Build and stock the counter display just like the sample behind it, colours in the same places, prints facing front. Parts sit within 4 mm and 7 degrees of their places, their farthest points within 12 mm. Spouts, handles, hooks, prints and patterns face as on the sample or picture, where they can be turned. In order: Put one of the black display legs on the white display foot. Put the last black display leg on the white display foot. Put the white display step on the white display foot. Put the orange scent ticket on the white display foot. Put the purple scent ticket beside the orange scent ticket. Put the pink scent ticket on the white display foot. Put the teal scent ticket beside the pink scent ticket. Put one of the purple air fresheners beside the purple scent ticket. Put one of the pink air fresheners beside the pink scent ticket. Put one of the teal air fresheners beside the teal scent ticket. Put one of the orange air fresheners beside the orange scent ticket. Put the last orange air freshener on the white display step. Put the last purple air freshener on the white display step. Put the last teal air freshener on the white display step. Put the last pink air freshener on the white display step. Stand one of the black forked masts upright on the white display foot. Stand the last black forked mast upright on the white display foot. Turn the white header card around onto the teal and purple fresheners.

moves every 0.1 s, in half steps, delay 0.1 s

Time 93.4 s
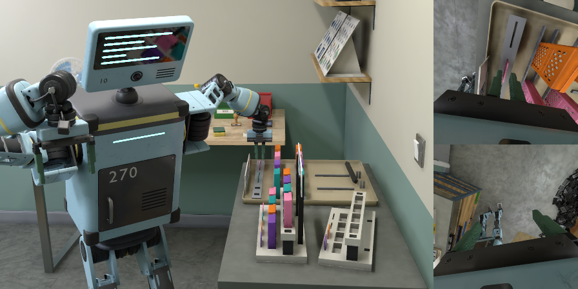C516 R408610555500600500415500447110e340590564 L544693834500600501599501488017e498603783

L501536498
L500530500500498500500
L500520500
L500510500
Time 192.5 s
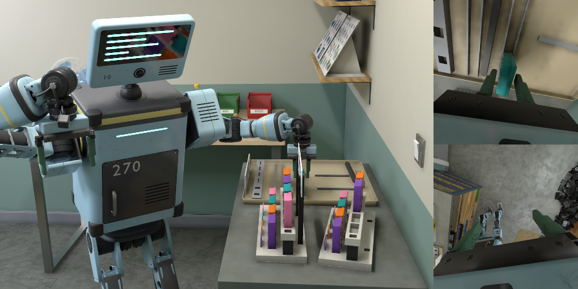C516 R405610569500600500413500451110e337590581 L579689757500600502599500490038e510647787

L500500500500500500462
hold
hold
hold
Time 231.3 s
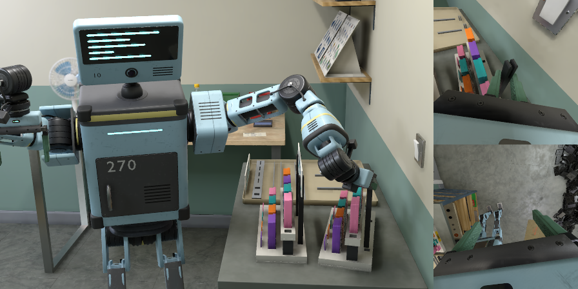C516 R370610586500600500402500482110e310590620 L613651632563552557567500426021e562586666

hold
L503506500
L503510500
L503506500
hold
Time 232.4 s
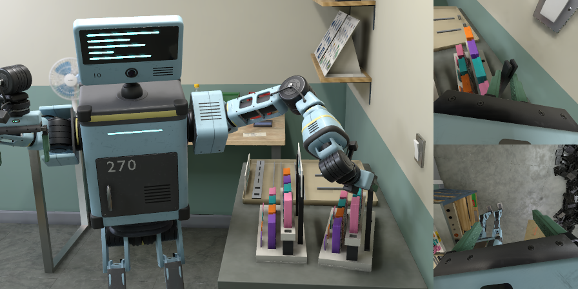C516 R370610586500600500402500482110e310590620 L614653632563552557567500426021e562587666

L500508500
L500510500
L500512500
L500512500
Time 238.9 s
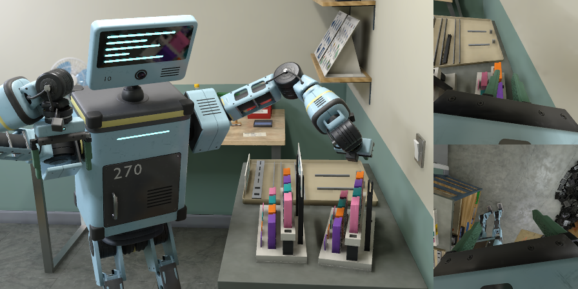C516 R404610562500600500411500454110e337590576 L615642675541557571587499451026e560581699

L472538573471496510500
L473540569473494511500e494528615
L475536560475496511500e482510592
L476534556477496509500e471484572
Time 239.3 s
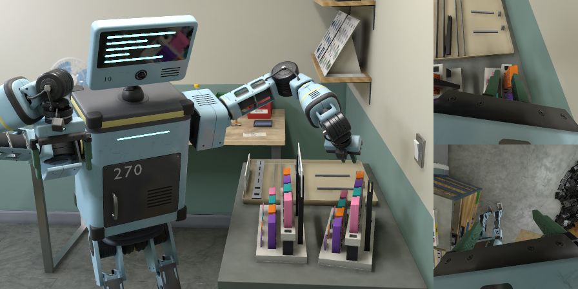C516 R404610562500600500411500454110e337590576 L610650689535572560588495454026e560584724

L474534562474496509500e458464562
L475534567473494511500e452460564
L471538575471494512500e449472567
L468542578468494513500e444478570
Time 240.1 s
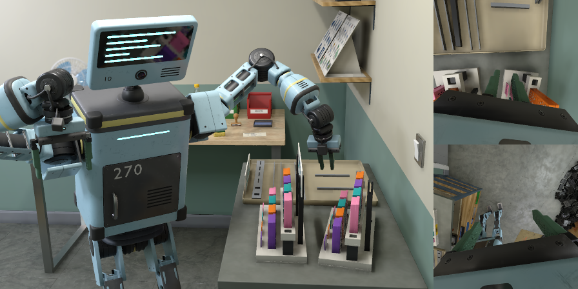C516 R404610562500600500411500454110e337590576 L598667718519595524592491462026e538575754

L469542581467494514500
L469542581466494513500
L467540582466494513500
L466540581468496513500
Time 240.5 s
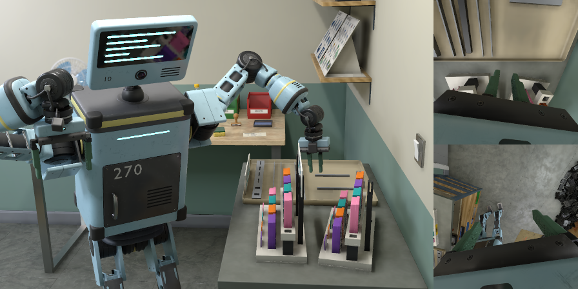C516 R404610562500600500411500454110e337590576 L590676736509600499595491469026e526580768

L467540579468496513500
L468540578467496514500e459578549
L469538581466496513500
L467538579466496513500
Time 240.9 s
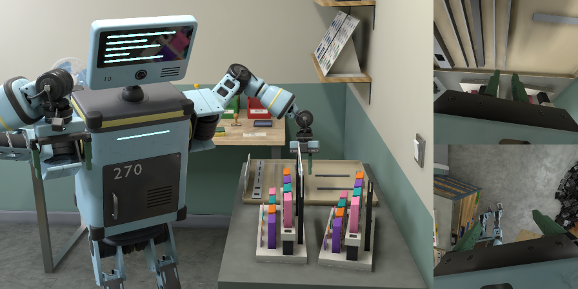C516 R404610562500600500411500454110e337590576 L583685754500597474597493475026e516595780

L469538581468496513500
L470536579468494513500
L472534573470494511500
L477528564474496509500e521586491
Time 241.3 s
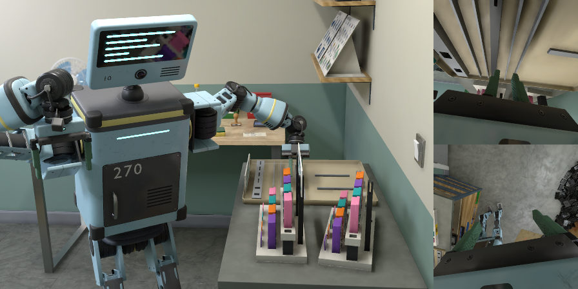C516 R404610562500600500411500454110e337590577 L575694773492584447598497481026e513613784

L482524553479498509500
L486518538486498507500
L492508525492498504500
hold
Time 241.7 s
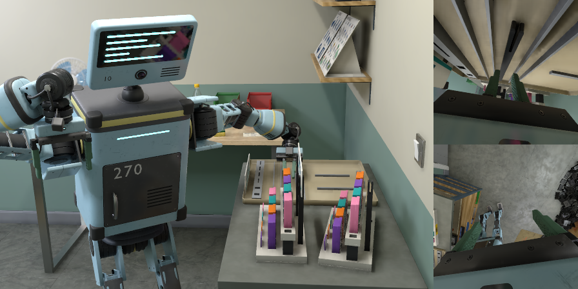C516 R404610563500600500411500454110e337590576 L570699785489573433599500483026e518629781

hold
hold
hold
hold
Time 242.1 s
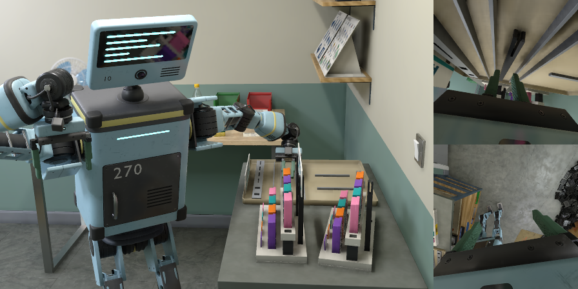C516 R404610562500600500411500454110e337590576 L570699786488572432599501484026e520631780

L499508502
L499518502
L500528500
L501532498
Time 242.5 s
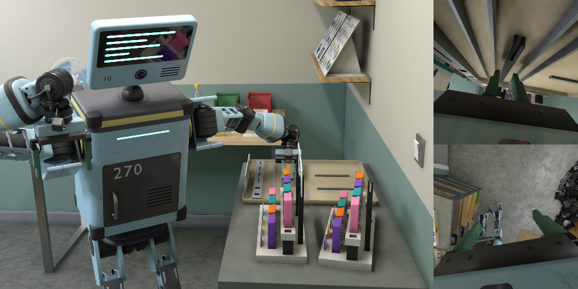C516 R404610562500600500411500454110e337590576 L570702787488572432599501484026e520632779

L501526498
L500518500
L499510502
hold
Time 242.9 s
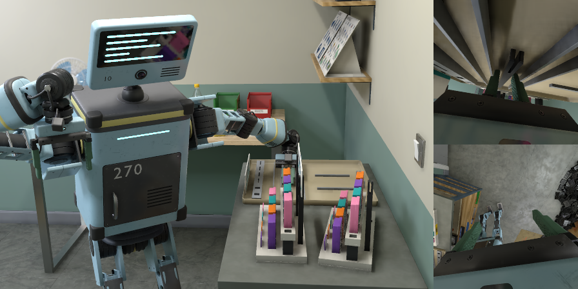C516 R404610562500600500411500454110e337590576 L570707786488572432599501484026e523637777

hold
L500500500500502500474
hold
hold
hold
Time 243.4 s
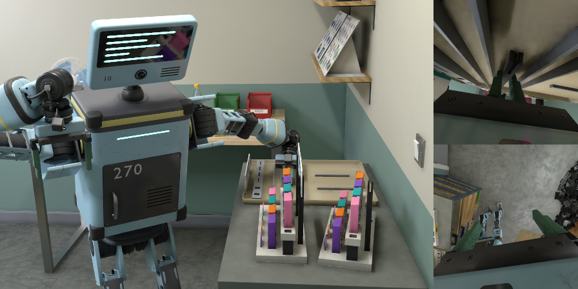C516 R404610562500600500411500454110e337590576 L570707787488572432599501483015e523638777

hold
hold
L500488500
L500472500
L501448498502500501500
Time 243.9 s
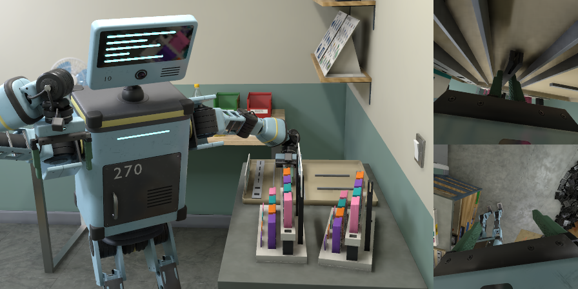C516 R404610562500600500411500454110e337590576 L570705786488572432599501483015e523637777

L504428493503500500500
L512418476510500498500e457424529
L521418460517500496500e459414523
L532424443522502495500
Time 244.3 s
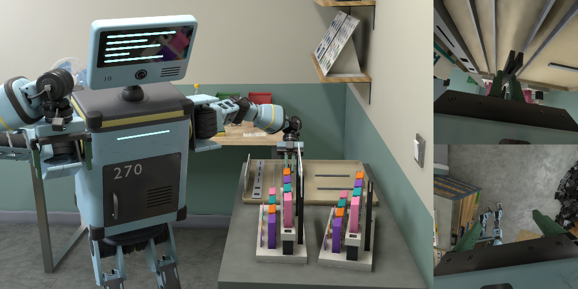C516 R404610563500600500411500454110e337590576 L572690783488577437599501483015e516623783

L537434432526502493500
L539438426528502492500
L538436427528502492500
L539436428529502493500
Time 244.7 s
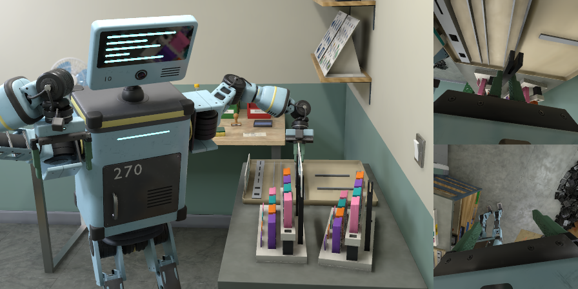C516 R404610562500600500411500454110e337590576 L580675768492589454598500482015e512603783

L539436428529502493500
L541436427529504493500
L539436428529504493500e532442459
L541436430529502493500
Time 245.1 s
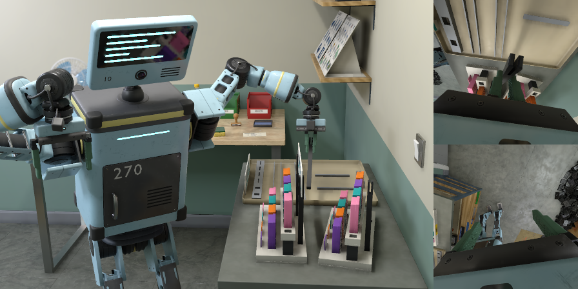C516 R404610562500600500411500454110e337590576 L588663755495596473598499480015e517586776

L540434431529502493500
L541434430529502493500
L539434428529502493500
L541434430529502493500
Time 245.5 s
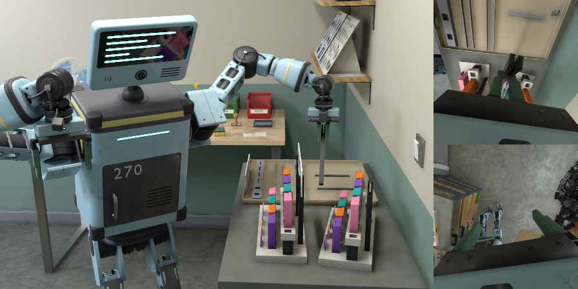C516 R404610563500600500411500454110e337591576 L597649739500600496597499478015e526574764

L541432430529504493500
L541432430531504492500
L542430428529502490500
L541432427528502492500
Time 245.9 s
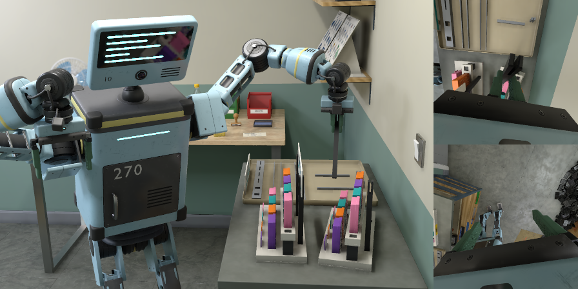C516 R404610563500600500411500454110e337591576 L607632722506597522597500475015e535566748

L542434425531502492500
L546442421533504491500e539488389
L547452416533504491500e540502384
L547468416535504490500e534510372
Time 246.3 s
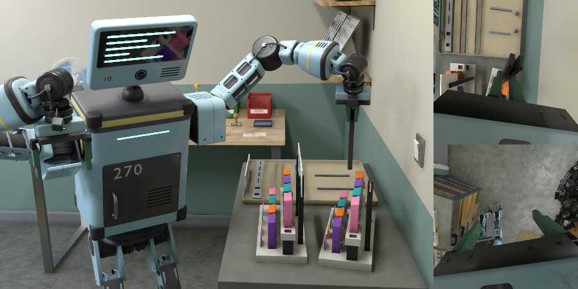C516 R404610562500600500411500454110e337590576 L617618705512589544596500474015e544561725

L547482416535504490500e531526370
L542496425530504489500e530538390
L533510439525502492500e519542412
L522532461517502496500
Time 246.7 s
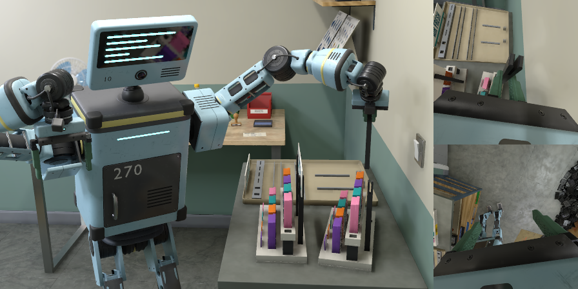C516 R404610562500600500411500454110e337591576 L626615688519575564596500472015e552567699

L514558478510502498500
L506582490e521534497
L503600497501500498500e524538509
L502608501
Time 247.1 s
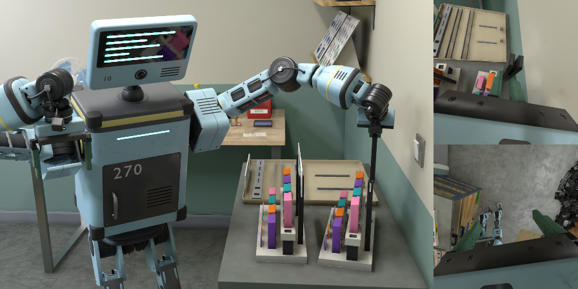C516 R404610562500600500411500454110e337590576 L629629684521570569596500471015e556575690

L500608500
L497600500
L497588500
L500562500
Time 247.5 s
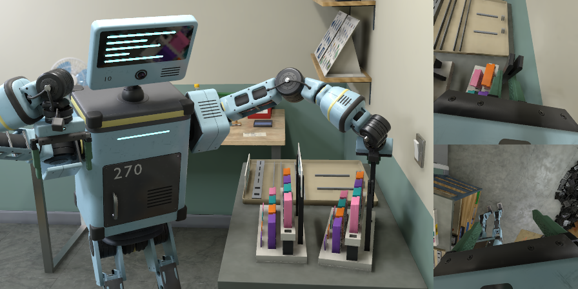C516 R404610562500600500411500454110e337590576 L629650684521569569596500471015e560583689

L500536500
L500516500
hold
hold
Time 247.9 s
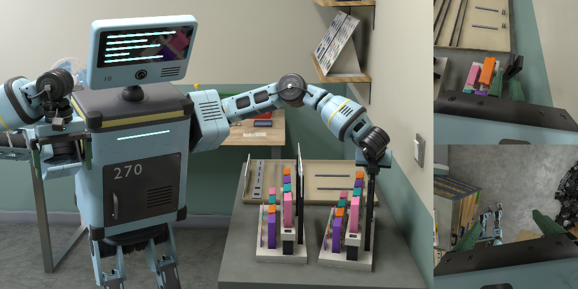C516 R404610562500600500411500454110e337590576 L629659684521570569596500471015e561588688

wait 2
L498500499496500502500
L497502497493502502500
L496502499493502502500
L497502500493500502500
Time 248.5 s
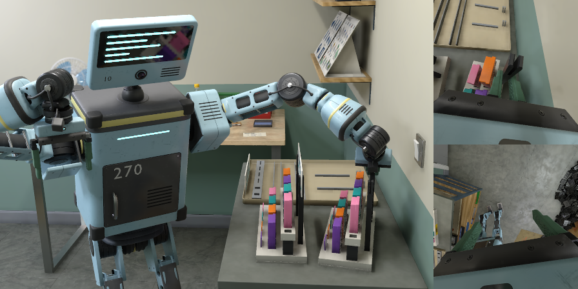C516 R404610562500600500411500454110e337590576 L629659684520571567596500471015e562587689

hold
hold
hold
hold
hold
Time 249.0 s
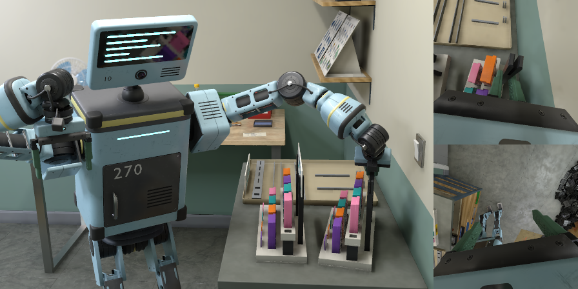C516 R404610562500600500411500454110e337590576 L628660683520574564596500471015e562587691

L500502500
L501506498
L500508497
L498510499
L500510500
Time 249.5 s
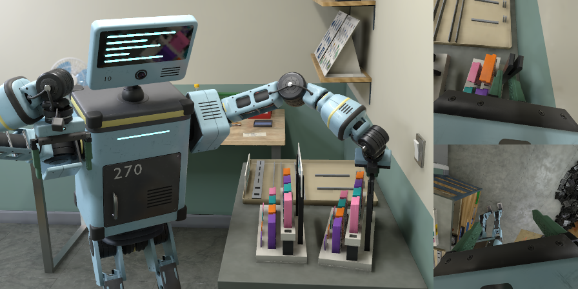C516 R404610562500600500411500454110e337590576 L628661683520574564596500471015e562587690

L500512500499500502500
L500512500
L500516500
L500518500
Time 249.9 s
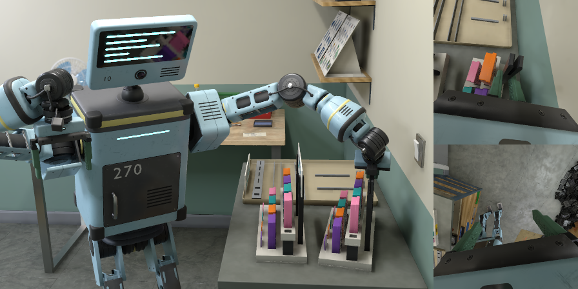C516 R404610562500600500411500454110e337590576 L628662683520574564596500471015e562588690

L502518501
L500520503
L500522503
L500522503
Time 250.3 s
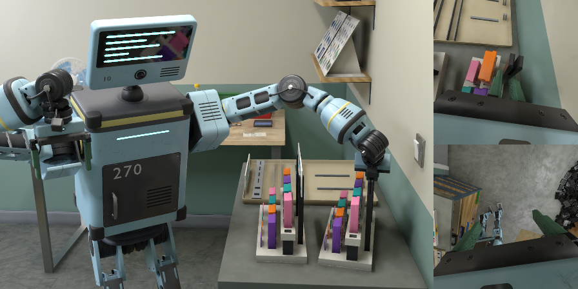C516 R404610562500600500411500454110e337590576 L628665683520574565596500470015e562589689

L500520503
L500518503
hold
hold
hold
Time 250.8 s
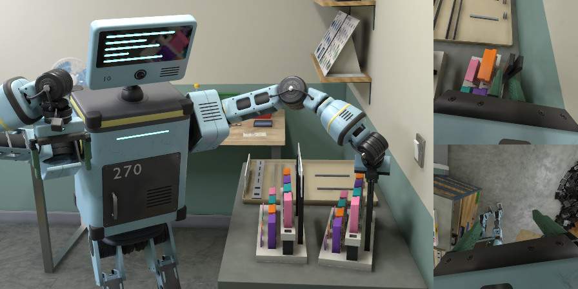C516 R404610562500600500411500454110e337590576 L628666683520574564596500470015e563590689

L500506500
L500500500499500502500
L500498503
L500498503497500500500
hold
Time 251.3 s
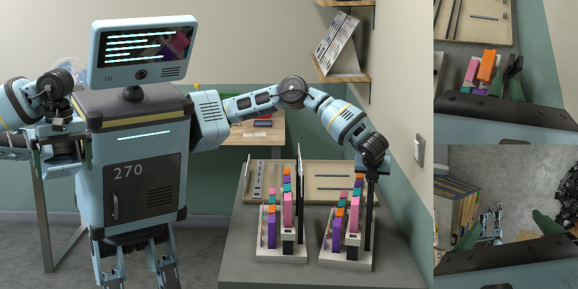C516 R404610562500600500411500454110e337590576 L629666683520574564596500470015e563590689

hold
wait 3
L498498499500500500511
hold
hold
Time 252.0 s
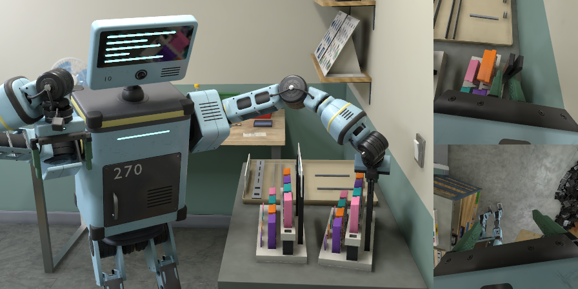C516 R404610563500600500411500454110e337590576 L629666684520574564596500470020e563590690

L500502500
L500498497
L498490490
L493476481
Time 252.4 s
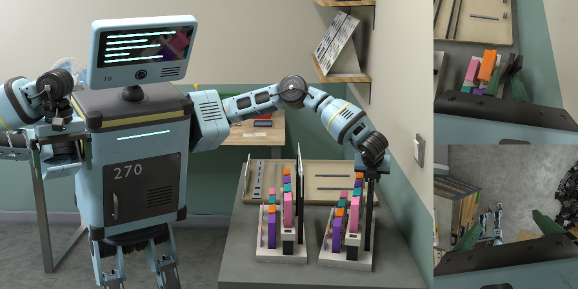C516 R404610562500600500411500454110e337590576 L628666683520574564596500470026e562589690

L490464471
L490464471
L492472478
L496482489
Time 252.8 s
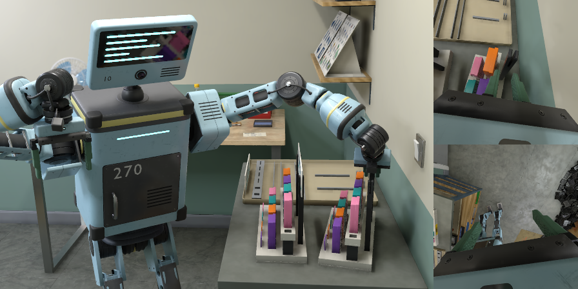C516 R404610562500600500411500454110e337590576 L626658677520575564595500470026e561587687

hold
L500500500
hold
hold
hold
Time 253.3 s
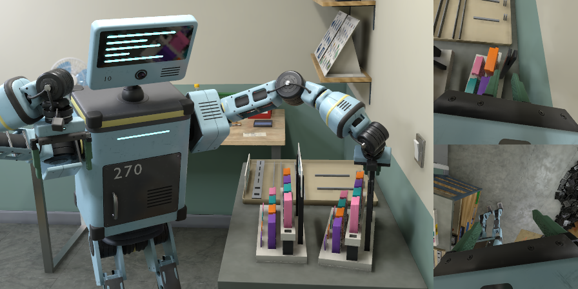C516 R404610562500600500411500454110e337590576 L626657676520575564596500470026e560586687

B501498501
B506494506
B513487513
B520481520
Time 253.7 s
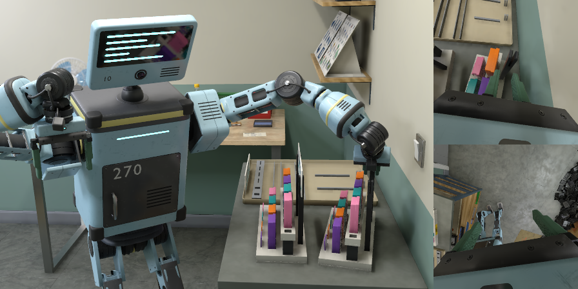C516 R405609561500600499412500452110e337590574 L626657677519575564596500472026e560586686

B526475525
B530471529
B532469531
B534468533
